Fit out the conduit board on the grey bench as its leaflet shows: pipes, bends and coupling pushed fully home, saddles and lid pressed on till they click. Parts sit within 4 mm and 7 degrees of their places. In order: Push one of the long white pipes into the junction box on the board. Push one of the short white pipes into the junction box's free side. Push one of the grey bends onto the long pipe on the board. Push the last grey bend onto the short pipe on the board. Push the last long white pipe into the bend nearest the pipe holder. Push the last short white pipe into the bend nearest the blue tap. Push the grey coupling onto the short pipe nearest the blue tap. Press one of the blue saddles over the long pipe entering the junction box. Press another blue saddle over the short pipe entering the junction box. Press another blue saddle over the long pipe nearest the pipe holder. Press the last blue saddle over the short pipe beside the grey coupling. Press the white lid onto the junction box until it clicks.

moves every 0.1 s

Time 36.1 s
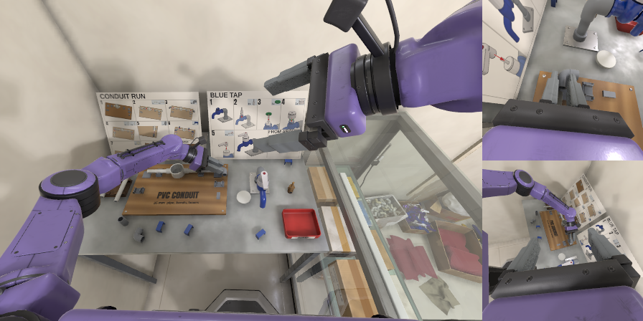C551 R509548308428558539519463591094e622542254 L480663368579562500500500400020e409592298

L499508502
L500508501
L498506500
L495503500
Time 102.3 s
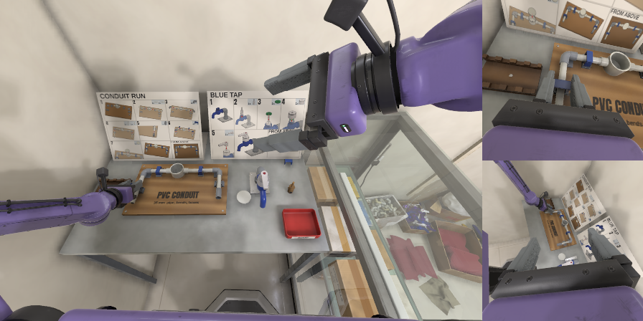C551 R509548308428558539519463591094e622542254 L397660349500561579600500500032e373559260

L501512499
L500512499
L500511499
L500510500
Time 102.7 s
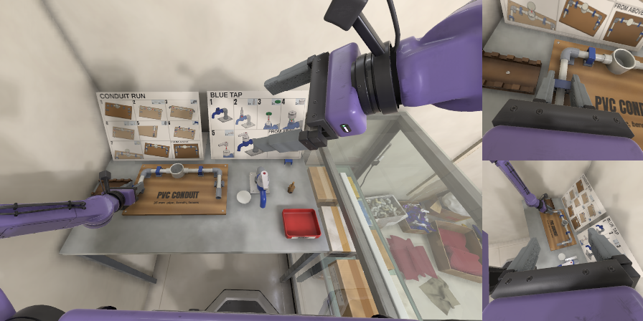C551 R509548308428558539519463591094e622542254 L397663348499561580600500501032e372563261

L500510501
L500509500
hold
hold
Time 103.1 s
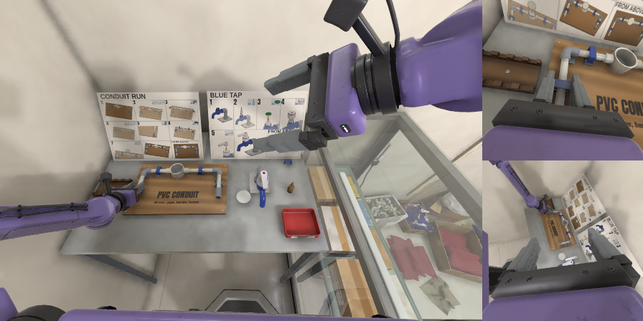C551 R509548308428558539519463591094e622542255 L396664349499559580600500501032e372565262

hold
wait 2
L500504500
L500500499
L501499499
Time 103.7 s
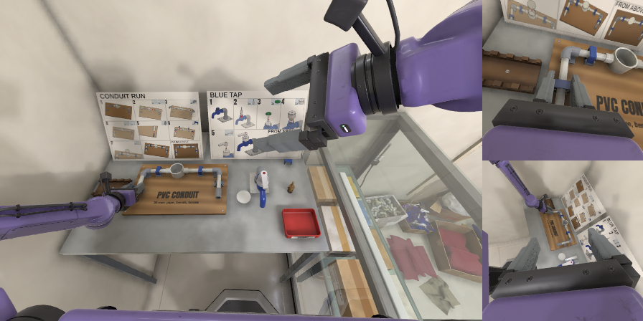C551 R509548308428558539519463591094e622542254 L397664348499560580600500501032e372564261

hold
hold
L500499499
hold
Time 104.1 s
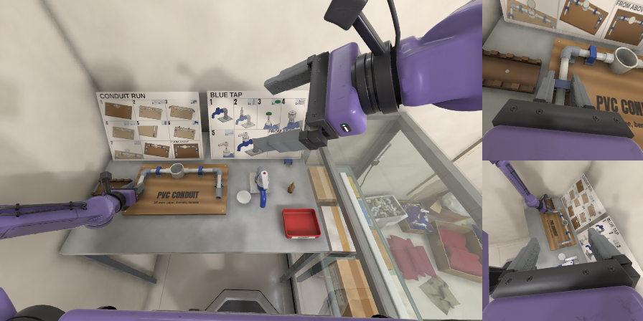C551 R509548308428558539519463591094e622542254 L397664348499561579600500501032e372563261

hold
L500499499500500500514
hold
hold
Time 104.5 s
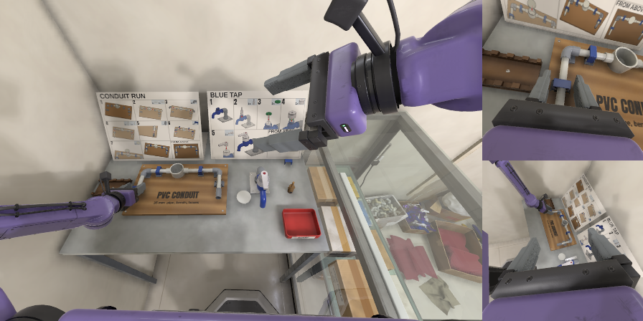C551 R509548308428558539519463591094e622542254 L397664348499561579600500501046e372563261

L501499500
R501502502 L501498501
R503508505500501500500 L501492501e502492501
R506518510499503500497 L501483500e503484499
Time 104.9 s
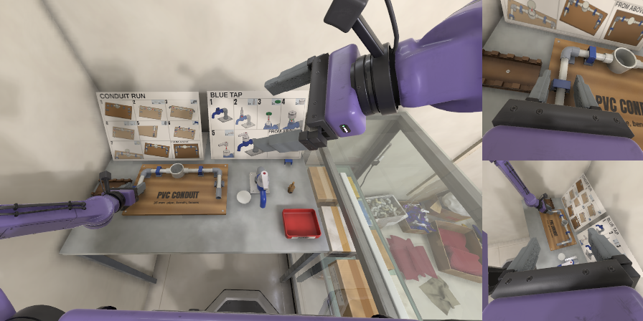C551 R510549309429558539520463591094e622542254 L397663348499561579600500501046e372563261

R512533518498507500500 L504472497498501500500e507468498
R518547527497511500492 L507463491494501500500
R523558535496516500500 L512456484488501500500
R527565539495519500492 L515452476484500500500
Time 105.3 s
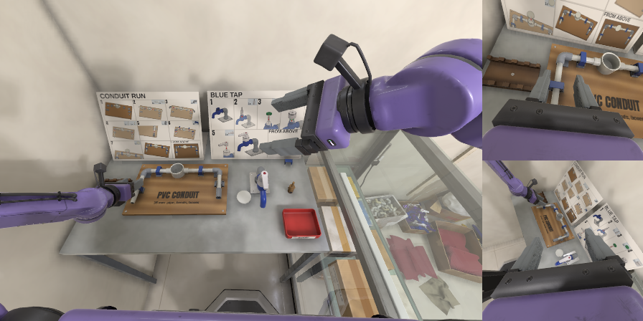C551 R515563317433559545530466589074e624546254 L400652346501566575600500500046e376550260

R529569542494523501500 L516460474484499500500
R530570543493525501493 L513471475486499500500
R529570544493528502500 L509485482490499500500
R528570545493529502492
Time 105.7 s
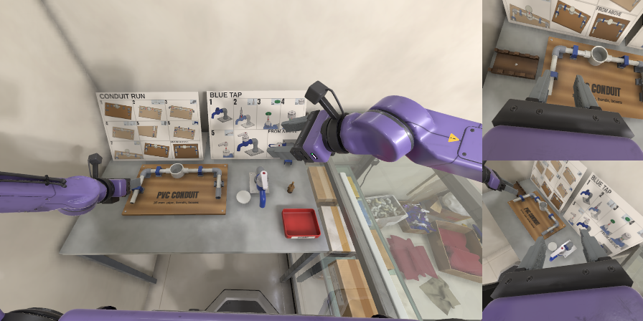C551 R523584330445562556553473581059e625550256 L403643339500575566600500500046e387531261

R528570546493530503500
R529569546493531503492
R530569547493532504500
R531569546493532505500
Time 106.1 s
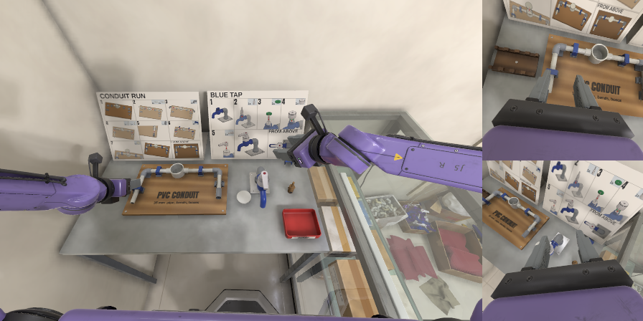C551 R532605344463566566576481562052e623552262 L404643338500577564600500501046e389529261

R531569547494532505500
R531569547494531506500
R530569547495531506500
R530569546496530507497
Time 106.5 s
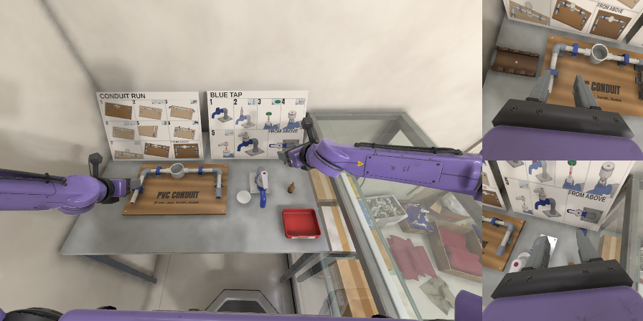C551 R542626358481569570593490535049e618558273 L404643338500577564600500501046e389529261

R530569546497529506500
R529569545497527506500
R528566543498524506500
R525562539498521505500
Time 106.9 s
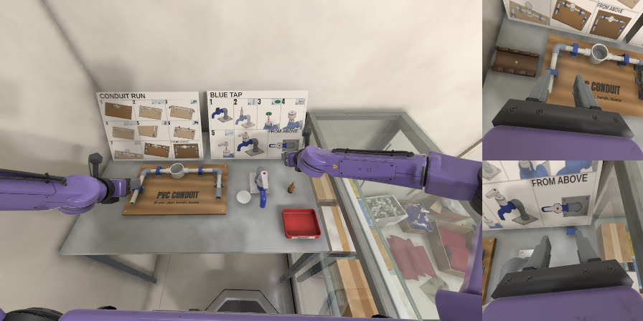C551 R550646372496570571600497509049e610567284 L404643338500577564600500501046e389529261

R521551531499515504500
R515538523500510503500
R509523514500506502500
hold
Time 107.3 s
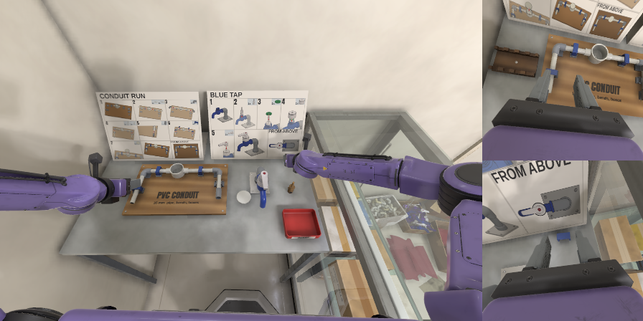C551 R555658379502571571600500498049e605576288 L404643338500577564600500501046e389529261

hold
hold
R500500500
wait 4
L501499500
hold
hold
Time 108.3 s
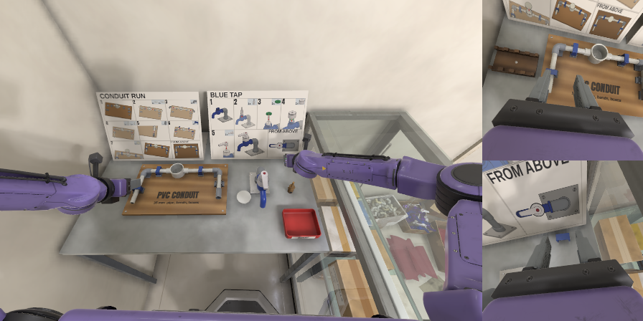C551 R555659379502571571600500497049e605576289 L404643338500577564600500501046e389529261

hold
hold
R499506508500502500500
R499512516500504500500
R499519519500505500500
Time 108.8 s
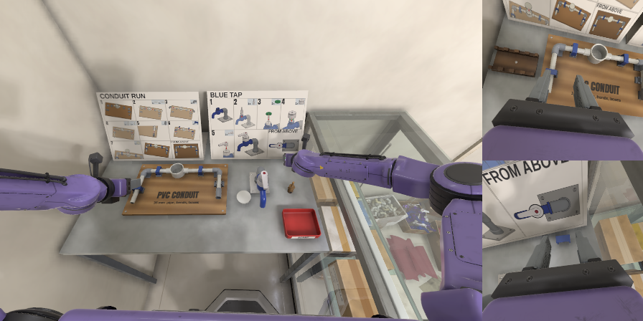C551 R555661382504571570600500495049e603577290 L404642338500577564600500501046e389529261

R499523518 L500501500
R500523512501503500500
R500519506
R500513502
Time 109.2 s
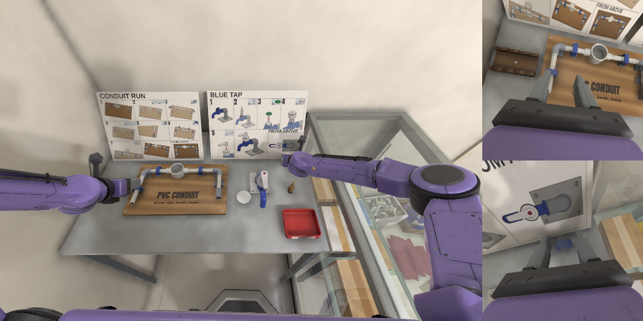C551 R555667385506570571600500492049e598582293 L404643338500577564600500501046e389529261

hold
hold
R500500500500500500472
hold
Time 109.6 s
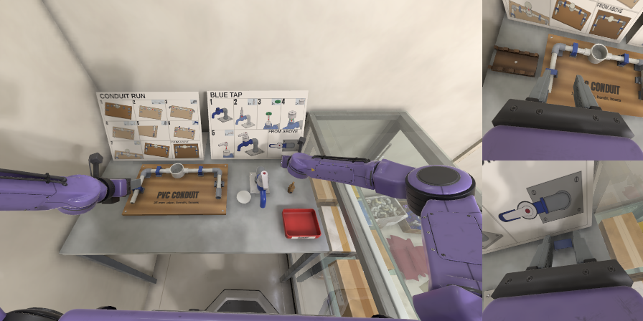C551 R555668385506570571600500492032e597584293 L404643338500577564600500501046e389529261

hold
hold
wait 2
R500492500
R500483500
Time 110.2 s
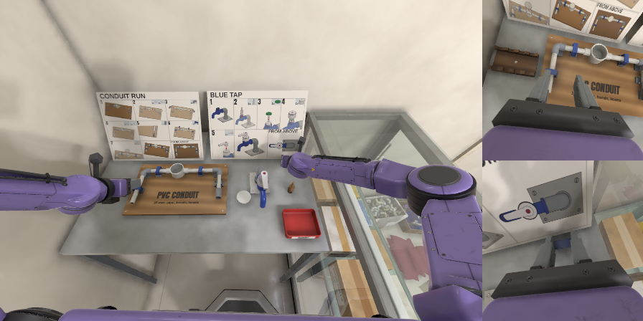C551 R555668385506570571600500492032e597583293 L404643338500577564600500501046e389529261

R499470498
R496460495
R492446490
R487435486e513465492
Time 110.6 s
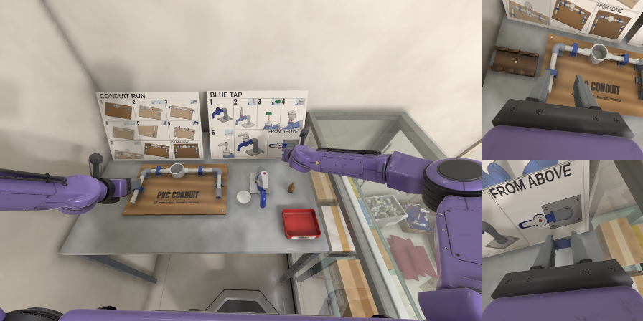C551 R554655384506570571600500492032e600577292 L404643338500577564600500501046e389529261

R481427482e514461489
R475424479499499499500
R468425476
R461428474499498499500
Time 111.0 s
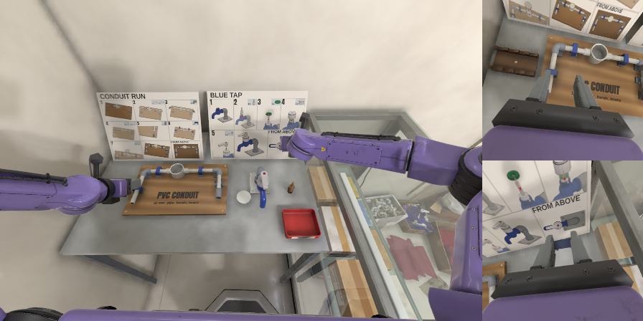C551 R546633378506570571600500492032e603565289 L404643338500577564600500501046e389529261

R453434472
R445442470500498500500
R436454468500497500500
R429467467
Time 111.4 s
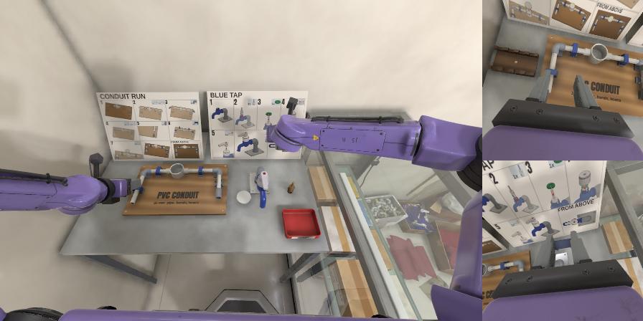C551 R530616369504570571600500495032e599555289 L404643338500577564600500501046e389529261

R424485467500497500500
R422502469500497500500
R424521472500497500500
R428536476500497500500
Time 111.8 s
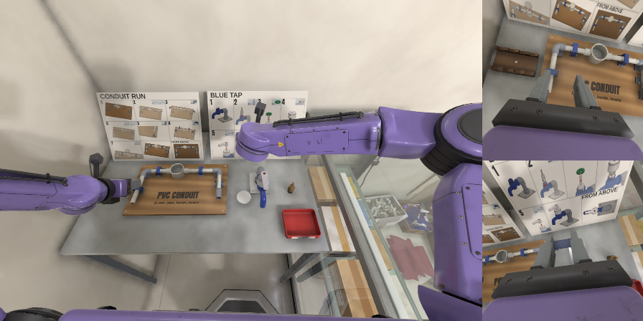C551 R507616360502570571600499497032e584551295 L404643338500577564600500501046e389529262

R435549480
R441559485500498500500
R448567489500498500500
R455572492
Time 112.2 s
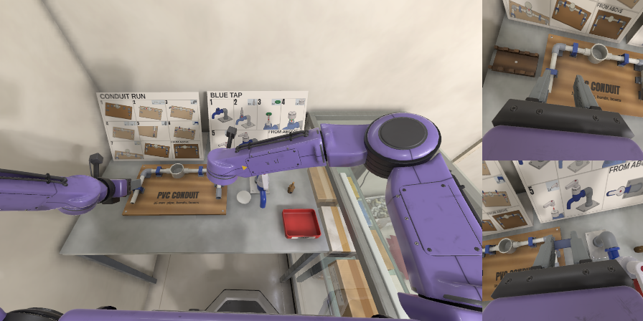C551 R489634356502571571600499499032e565559301 L404643338500577564600500501046e389529261

R463572495500498501500
R471569497
R479557499
R486544500
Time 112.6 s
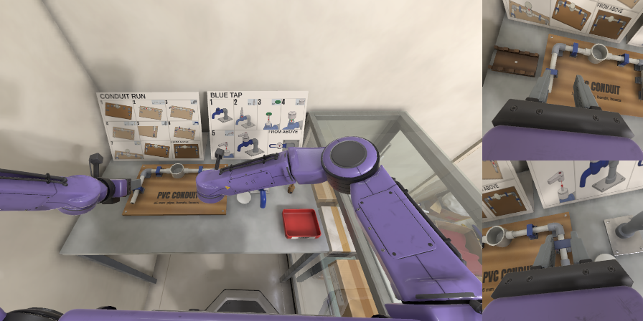C551 R479654355500571571600500500032e553573302 L404643338500577564600500501046e389529261

R493527501
hold
hold
R500502500
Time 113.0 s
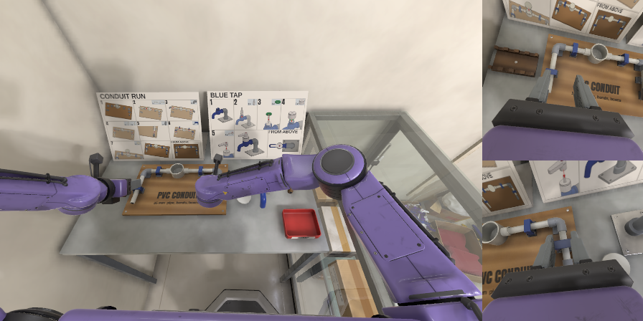C551 R478659355500571571600500500032e550578302 L404643338500577564600500501046e389529261

hold
hold
R500505501
R500509501
R500512501499500500500
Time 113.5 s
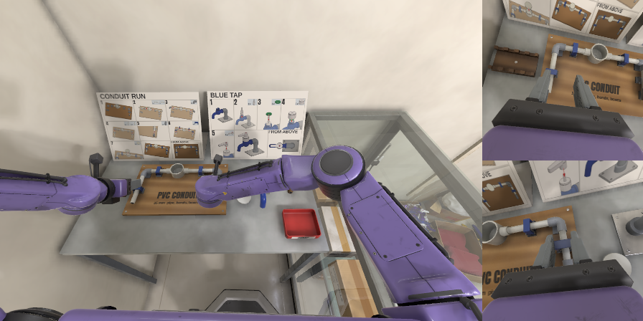C551 R478660355500571571600500500032e550579302 L404643338500577564600500501046e389529261

R500512501
R500512501
R500512500
R500511499
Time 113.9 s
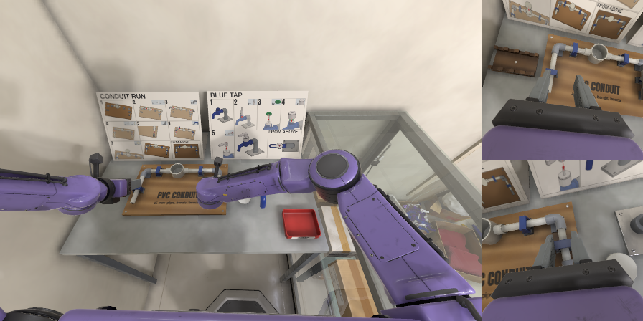C551 R478664355500571570600500500032e549582301 L404643338500577564600500501046e389529261

R500510500
R500508500
R500510499
hold
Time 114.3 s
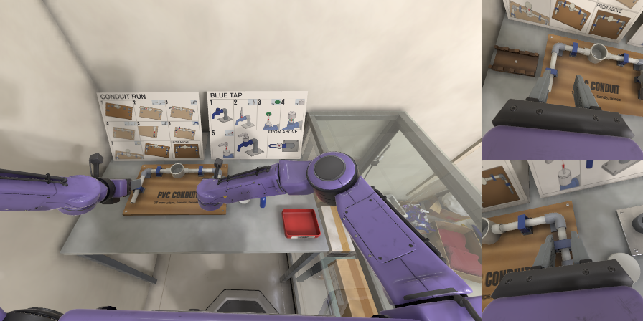C551 R478665356500570571600500500032e548583302 L404643338500576564600500501046e389529262

hold
hold
R500504500
R500500500
R501499500
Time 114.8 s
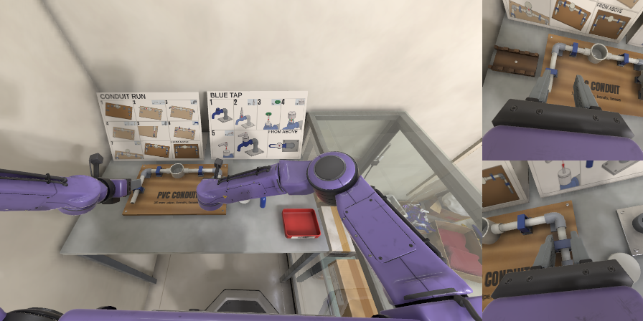C551 R478665356500571571600500500032e548583301 L404643338500577564600500501046e389529262

hold
hold
hold
R500499500500500500514
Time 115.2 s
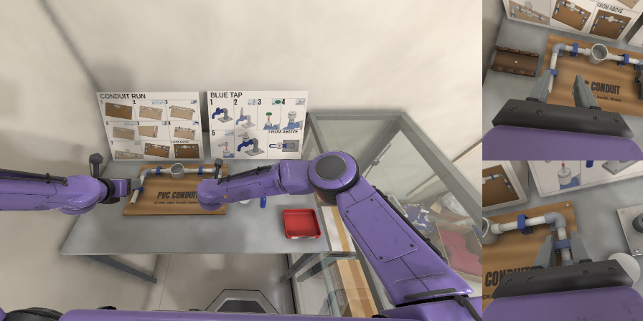C551 R478664355500571571600500500032e549583301 L404643338500577564600500501046e389529261

hold
hold
hold
R500498499 L501500500
R500492499 L509502500500502500500
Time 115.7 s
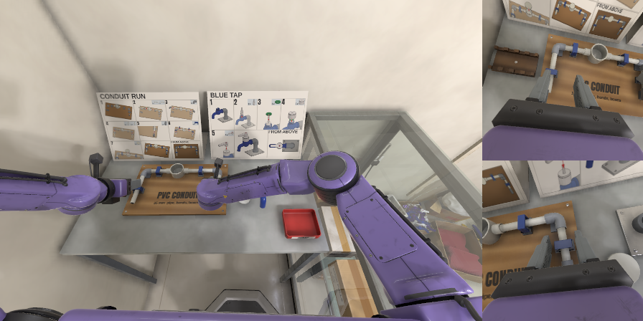C551 R478664355500571571600500500046e549582301 L404643338500577564600500501046e389529261

R501483499 L519504500501505500505
R502472499 L537507500501512500500
R504463497 L552509500501518500513e500511515
R508450494 L565511500501526500500e500515519
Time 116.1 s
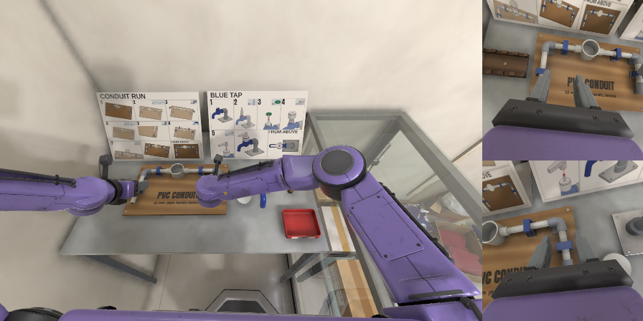C551 R478658355500571571600500500046e551578302 L412645338506576565600500492046e389531264

R513438491 L573513500502532500519
R521430490499500499500 L576513500502536500500
R528426488 L576512500502538499506
R537428488 L575511500502539499500
